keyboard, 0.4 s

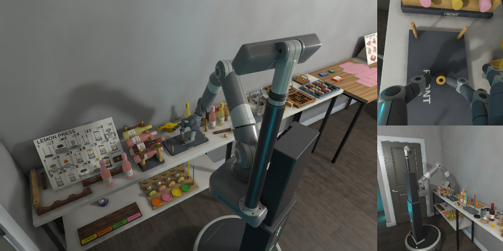R -45 1061 1216, -48 87 -12, -44 -12 89, 29, tips 0 -30 176, 30 95 176, 0 22 177, -30 95 176. Base. Camera 1906, -1 62 79, 100 1 0

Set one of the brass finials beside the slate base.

> a1 s1 i7 l14 x3 thumb 0 3 -1
